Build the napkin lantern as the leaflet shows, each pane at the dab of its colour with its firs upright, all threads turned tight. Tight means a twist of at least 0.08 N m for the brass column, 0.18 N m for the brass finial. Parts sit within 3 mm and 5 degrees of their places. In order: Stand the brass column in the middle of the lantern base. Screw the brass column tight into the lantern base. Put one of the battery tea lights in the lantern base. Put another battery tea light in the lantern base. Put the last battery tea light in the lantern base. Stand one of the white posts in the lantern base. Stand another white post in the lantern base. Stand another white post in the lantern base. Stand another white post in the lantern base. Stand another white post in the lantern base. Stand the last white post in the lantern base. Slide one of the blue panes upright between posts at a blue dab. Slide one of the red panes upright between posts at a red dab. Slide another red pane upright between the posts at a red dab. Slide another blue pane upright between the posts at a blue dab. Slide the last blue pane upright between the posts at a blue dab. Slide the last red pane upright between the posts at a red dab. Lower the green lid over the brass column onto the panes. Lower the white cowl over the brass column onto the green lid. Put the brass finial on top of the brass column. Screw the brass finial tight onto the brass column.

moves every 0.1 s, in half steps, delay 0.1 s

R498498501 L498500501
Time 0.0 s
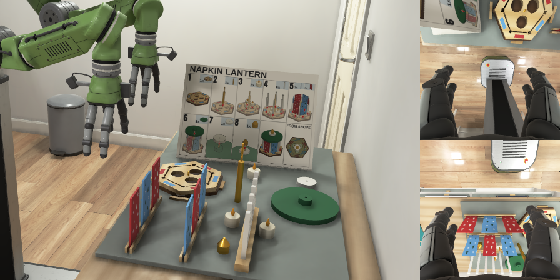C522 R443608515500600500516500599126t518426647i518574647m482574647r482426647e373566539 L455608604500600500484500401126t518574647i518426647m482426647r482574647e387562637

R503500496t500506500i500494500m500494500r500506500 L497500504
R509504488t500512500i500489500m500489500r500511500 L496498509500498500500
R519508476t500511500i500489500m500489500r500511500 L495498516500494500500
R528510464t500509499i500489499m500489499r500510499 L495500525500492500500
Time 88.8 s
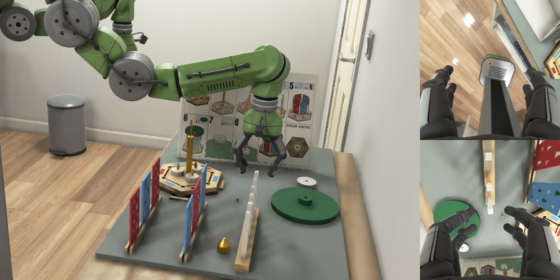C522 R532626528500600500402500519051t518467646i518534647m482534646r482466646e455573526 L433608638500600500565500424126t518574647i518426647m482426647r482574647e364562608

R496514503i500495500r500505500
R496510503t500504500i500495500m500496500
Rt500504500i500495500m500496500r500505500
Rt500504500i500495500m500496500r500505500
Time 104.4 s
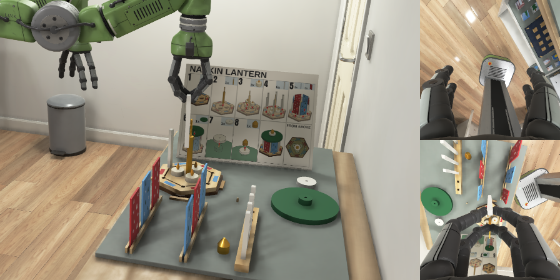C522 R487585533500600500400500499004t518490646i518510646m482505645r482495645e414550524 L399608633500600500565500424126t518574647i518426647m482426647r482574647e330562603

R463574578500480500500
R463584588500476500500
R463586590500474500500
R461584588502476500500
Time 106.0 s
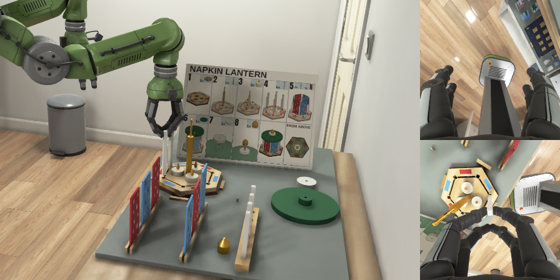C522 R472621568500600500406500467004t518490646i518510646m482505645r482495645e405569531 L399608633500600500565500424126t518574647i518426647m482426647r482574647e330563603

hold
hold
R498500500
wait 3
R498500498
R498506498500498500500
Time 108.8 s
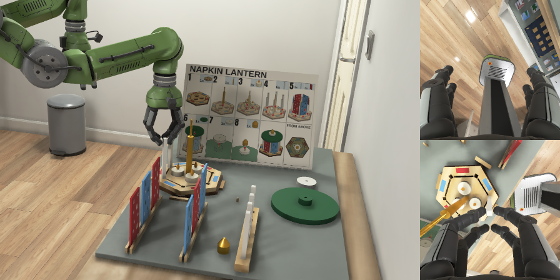C522 R471627568500600500406500466017t518483646i518517646m482512645r482488646e404571530 L399608633500600500565500424126t518574647i518426647m482426647r482574647e330563603

R500500500
R500496500
R498492498
R498480498
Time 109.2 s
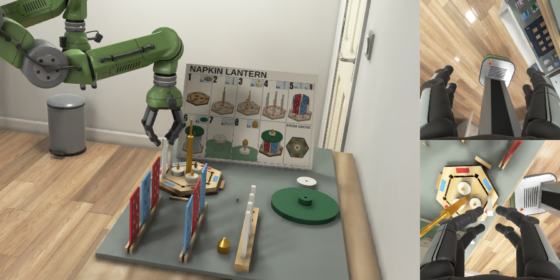C522 R472626568500600500406500466020t518482647i518518647m482518646r482482646e405570530 L399608633500600500565500424126t518574647i518426647m482426647r482574647e330563603

R500468498
R508460486
R519458470500502500500
R535462457500504500500
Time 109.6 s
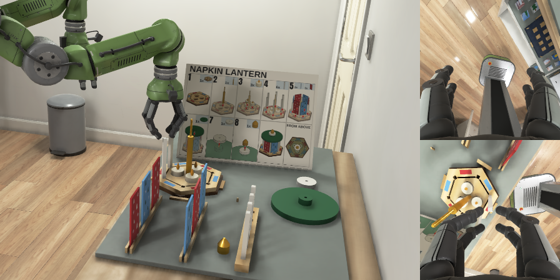C522 R473619566500600500406500466020t518482647i518518647m482518646r482482646e406568530 L399608633500600500565500424126t518574647i518426647m482426647r482574647e330563603

R549468445500508500500
R562474436500510500500
R569482431500510500500
R576490427500512500500
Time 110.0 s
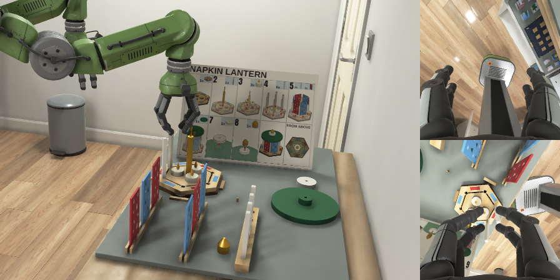C522 R483614556500600500404500471020t518482647i518518647m482518646r482482646e411565529 L399608633500600500565500424126t518574647i518426647m482426647r482574647e330563603

R582494424500514498500
R584496424498514498500
R584500426498514498500
R584504426500516498500
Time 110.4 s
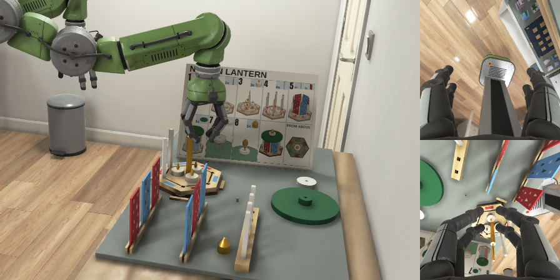C522 R500612540499600500402499480020t518482647i518518647m482518646r482482646e425561527 L399608633500600500565500424126t518574647i518426647m482426647r482574647e330563603

R580508427500516498500
R573510430500518498500
R566512437499518496500
R557516443499518496500
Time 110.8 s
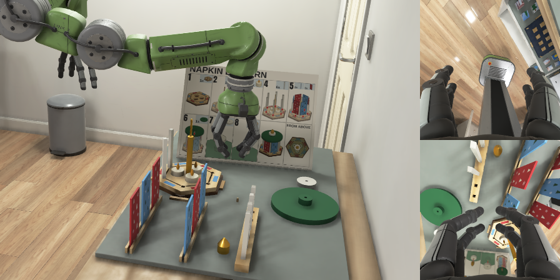C522 R520615522499600501400499494020t518482647i518518647m482518646r482482646e445553520 L399608632500600500565500424126t518574647i518426647m482426647r482574647e330563603

R546518449500520498500
R531520458500520498500
R516524467499518496500
R502528477499518496500
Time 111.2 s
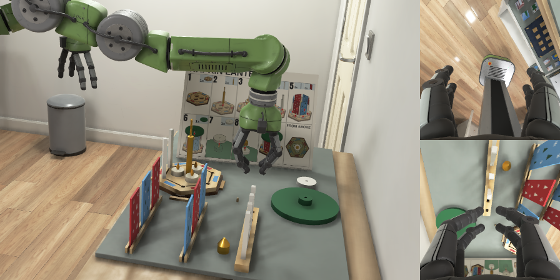C522 R529619511499600501400499508020t518482647i518518647m482518646r482482646e453548515 L399608632500600500565500424126t518574647i518426647m482426647r482574647e330563603

R494528487498516498500
R491522495498510498500
R492518501500506498500
R496510503
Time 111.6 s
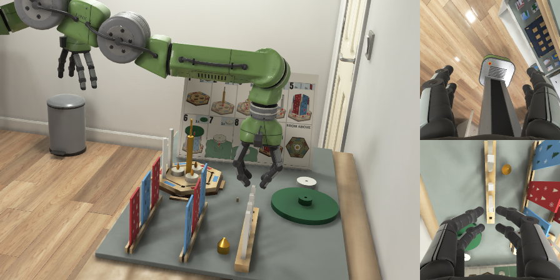C522 R528625509500600500402500518020t518482647i518518647m482518646r482482646e452550515 L399608632500600500565500424126t518574647i518426647m482426647r482574647e330563603

R498502500500500500500
R496498501
R496498501
Rt500501500i500499500
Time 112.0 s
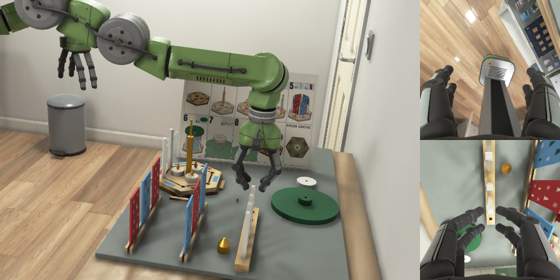C522 R528626509500600500402500518020t518482647i518518647m482518646r482482646e452550515 L399608632500600500565500424126t518574647i518426647m482426647r482574647e330563603

R496502501t500505500i500494500m500496500r500504500
R496510503t500505500
R496510503t500505500i500494500m500496500r500505500
Rt500505500i500494500m500496500r500505500
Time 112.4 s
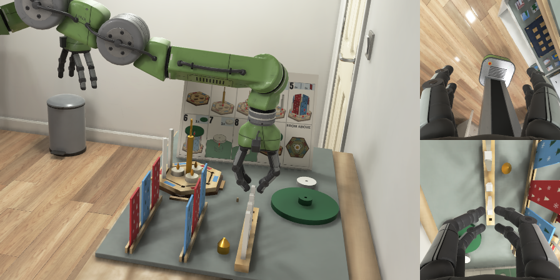C522 R528628509500600500402500518011t518486647i518514647m482515646r482485646e453550515 L399608632500600500565500424126t518574647i518426647m482426647r482574647e330563603

Rt500505500i500494500m500496500r500505500
Rt500500499i500499499m500496500r500505500
Rt500500499m500496500r500505500
Rm500496500r500505500
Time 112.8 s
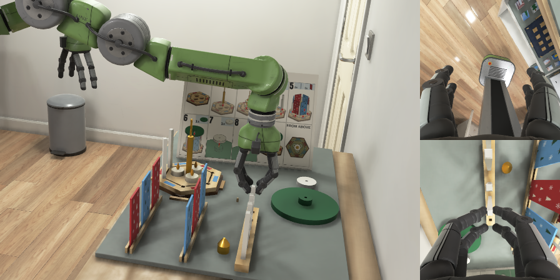C522 R528628509500600500402500518008t518488647i518512647m482511646r482490647e453550515 L399608632500600500565500424126t518574647i518426647m482426647r482574647e330563603

Rm500496500r500505500
Rm500495500
R498488500t500504498i500493497m500495497r500505497
R498476498t500511495i500484493m500486492r500515492
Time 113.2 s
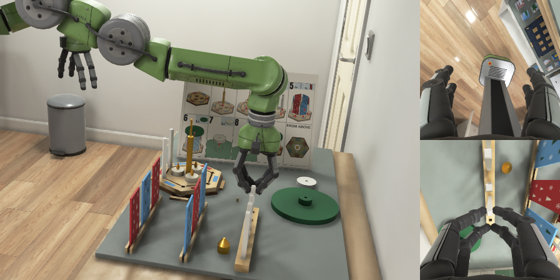C522 R528628509500600500402500518008t518488647i518512647m482507647r482494647e452550515 L399608632500600500565500424126t518574647i518426647m482426647r482574647e330563603

R496458501t500517492i500475488m500477487r500523486
R495442505t500517492i500475487m500477487r500524486e494488503
R492438524
R484448548
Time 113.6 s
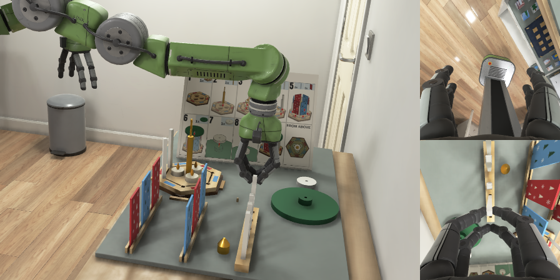C522 R528618510501600500402501518004t518489646i518510646m482506645r482496645e451549516 L399607632500600500565500424126t518574647i518426647m482426647r482574647e330562603

R475464574
R471470590500498500500
R468478603
R465484614
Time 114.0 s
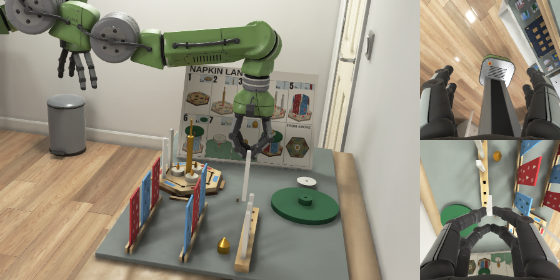C522 R524611526501600500402501517004t518489646i518510646m482506645r482496645e445552524 L399608632500600500565500424126t518574647i518426647m482426647r482574647e330562603

R461492621
R457496621500498502500
R455500622
R455504622
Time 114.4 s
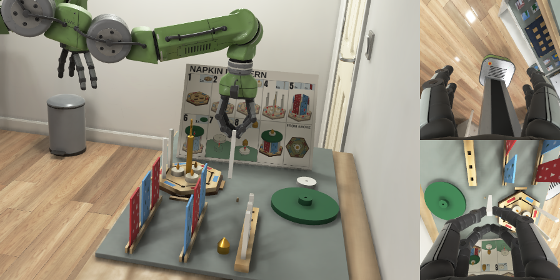C522 R516610549500600499401501517004t518489646i518510646m482506645r482496645e441554532 L399608632500600500565500424126t518574647i518426647m482426647r482574647e330562603

R452510616
R451514610
R448518599
R449520588502502500500
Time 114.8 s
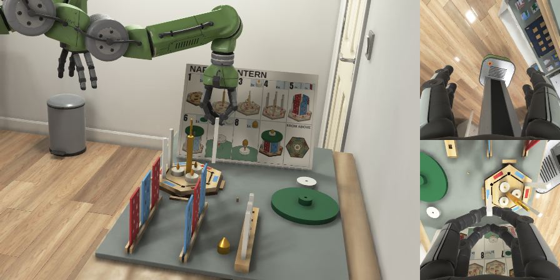C522 R507612574500600499401500516004t518489646i518510646m482506645r482496645e436556543 L399608633500600500565500424126t518574647i518426647m482426647r482574647e330562602

R451524570
R455524553502502500500
R465520533
R478514516
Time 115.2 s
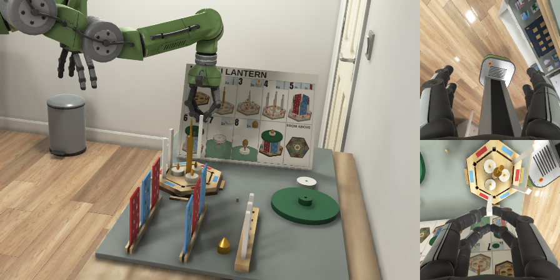C522 R495618592500600500402500518004t518490646i518510646m482506645r482496645e430560549 L399608633500600500565500424126t518574647i518426647m482426647r482574647e330562602

R489510504
R496508499
R500506498
R500506498
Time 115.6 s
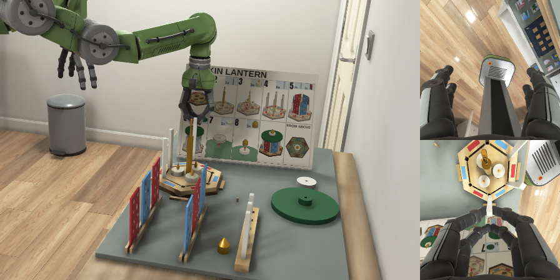C522 R494620593500600500402500518004t518489646i518510646m482506645r482496645e430560549 L399608633500600500565500424126t518574647i518426647m482426647r482574647e330562602

R498504498
R498502498
hold
R498500498
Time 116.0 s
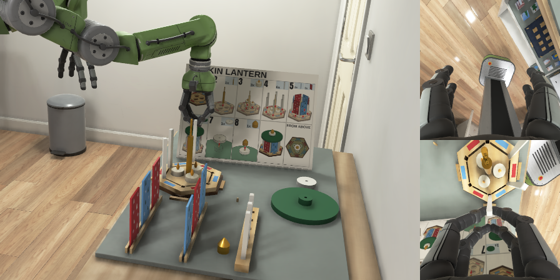C522 R494621593500600500402500518004t518489646i518510646m482506645r482496645e429561549 L399608633500600500565500424126t518574647i518426647m482426647r482574647e330562602

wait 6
R500500498
hold
hold
R498498498
hold
hold
hold
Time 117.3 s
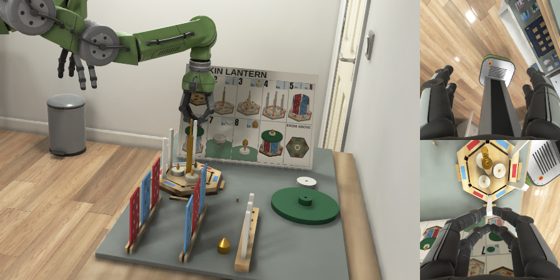C522 R494622593500600500402500518004t518490646i518510646m482506645r482496645e429561549 L399608633500600500565500424126t518574647i518426647m482426647r482574647e330562602

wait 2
R500500498
R501504496
R501508496500498500500
R500510498
R498510498
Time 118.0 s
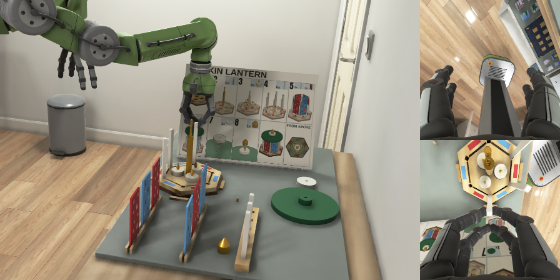C522 R494623592500600500401500517004t518489646i518510646m482506645r482496645e430561549 L399608633500600500565500424126t518574647i518426647m482426647r482574647e330562602

R498510498
R498510498
R498510498
R498510498
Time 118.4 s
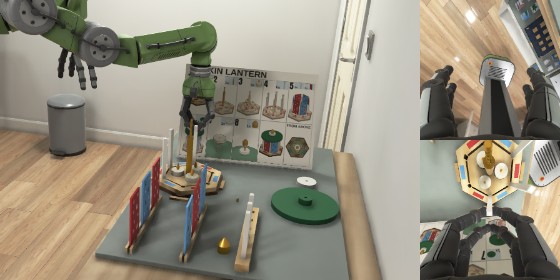C522 R494626592500600500401500517004t518490646i518510646m482506645r482496645e430562549 L399608633500600500565500424126t518574647i518426647m482426647r482574647e330562602

R500506498
hold
R498500498
hold
Rt500515493i500480490m500481489r500520489
Rt500506497i500491496m500492496r500509496
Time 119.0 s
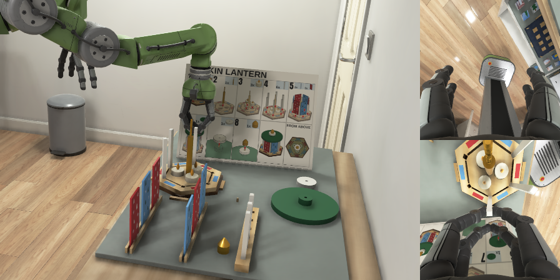C522 R494627592500600500401500517005t518489646i518510646m482507645r482495646e430562549 L399608633500600500565500424126t518574647i518426647m482426647r482574647e330562602

Rt500499500i500500501m500501500r500499500
Rt500499500i500501500
Rt500498500i500502500m500501500r500498500
Rt500498500m500501500r500498500
Rt500496500i500504500m500504500r500496500
Rt500494500i500506500m500509500r500490500
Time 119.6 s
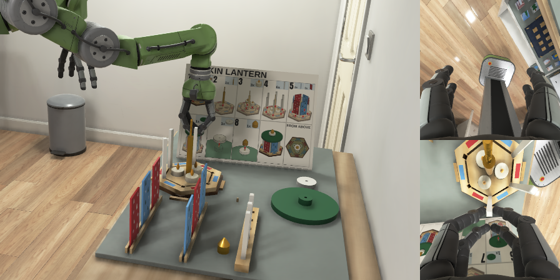C522 R494627592500600500401500517011t518486646i518513646m482509646r482492646e430562549 L399608633500600500565500424126t518574647i518426647m482426647r482574647e330562602

Rt500496500r500490500
Rm500507500
Rm500504501
R498496500m500502501r500498501
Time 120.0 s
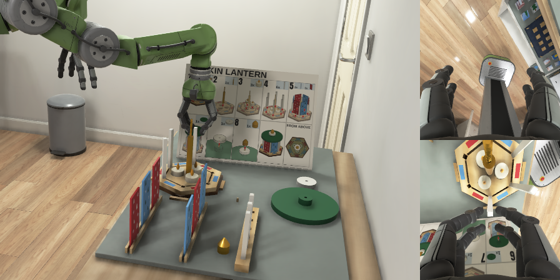C522 R494627592500600500401500517020t518482646i518518646m482517646r482483646e430562549 L399608633500600500565500424126t518574647i518426647m482426647r482574647e330562602

R500490500
R498480500
R498472498
R503464485500502500500
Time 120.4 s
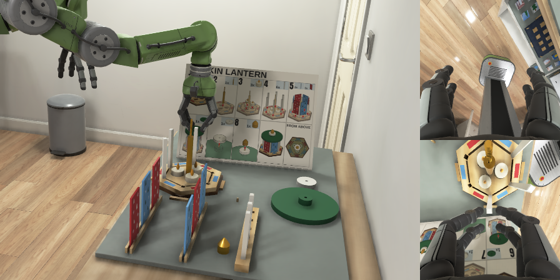C522 R494623592500600500401500517020t518482646i518518646m482519647r482481647e430561549 L399608633500600500565500424126t518574647i518426647m482426647r482574647e330562602

R516458467500504500500
R533458443
R547464423
R558474404
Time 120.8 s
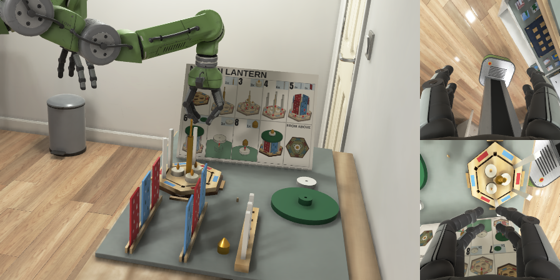C522 R501615581500600500402500519020t518482646i518518646m482519647r482481647e433559545 L399608633500600500565500424126t518574647i518426647m482426647r482574647e330562602

R564480393500498500500
R561484386498496500500
R558488380498494500500
R553494377
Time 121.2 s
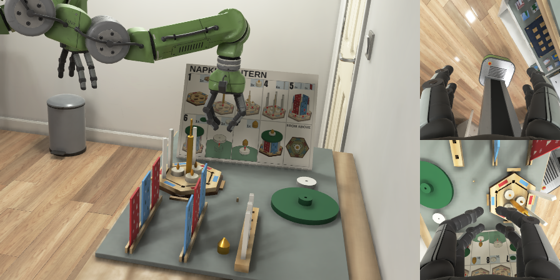C522 R515612557500600500401500516020t518482646i518518646m482519647r482481647e441555535 L399608633500600500565500424126t518574647i518426647m482426647r482574647e330562602

R549498375500496498500
R545502376
R539508375500498498500
R531512377
